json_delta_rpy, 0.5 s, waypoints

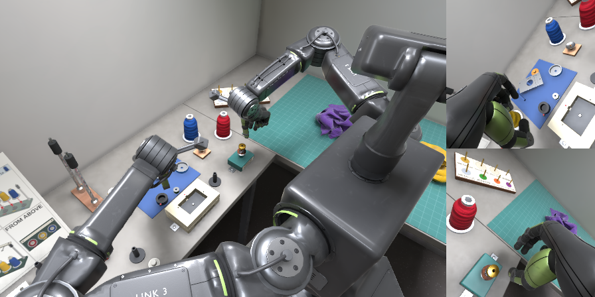R 405 -148 150, -1 -2 -100, 27 -96 2, 32, tips 15 23 124, 24 70 126, 6 70 125, -10 40 66, -22 39 59. L 418 198 189, 0 1 -100, -95 30 0, 24, tips 16 -20 106, 17 -74 107, 6 -44 74, -10 -40 66, -21 -39 60. Base. Camera -17 401 782, 49 -49 -73, -69 -72 2

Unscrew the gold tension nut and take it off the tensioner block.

{"right": {"position": {"x": 1.9, "y": 18.9, "z": -25.5}, "rotation": {"roll": 0.3, "pitch": -0.1, "yaw": -9.3}, "thumb": {"thumb_x": 0.0, "thumb_y": 0.5, "thumb_z": 0.2}, "index": {"index_x": -0.1, "index_y": -0.5, "index_z": 0.1}, "middle": {"middle_x": 0.0, "middle_y": 0.2, "middle_z": 0.1}, "ring": {"ring_x": 0.0, "ring_y": 0.3, "ring_z": -0.1}, "little": {"little_x": 0.6, "little_y": 0.0, "little_z": 0.6}}, "left": {"position": {"x": 0.2, "y": -0.5, "z": 0.3}, "rotation": {"roll": 0.1, "pitch": -0.2, "yaw": -0.1}, "grip": 0.26, "thumb": {"thumb_x": -0.5, "thumb_y": 1.2, "thumb_z": 0.0}, "index": {"index_x": 0.0, "index_y": -0.9, "index_z": 0.2}, "middle": {"middle_x": 0.0, "middle_y": -0.1, "middle_z": 0.2}, "ring": {"ring_x": 0.0, "ring_y": -0.1, "ring_z": 0.3}, "little": {"little_x": 0.8, "little_y": 0.2, "little_z": -0.3}}, "base": {"forward": -0.1, "left": 0.1, "turn_left": 0.0}}
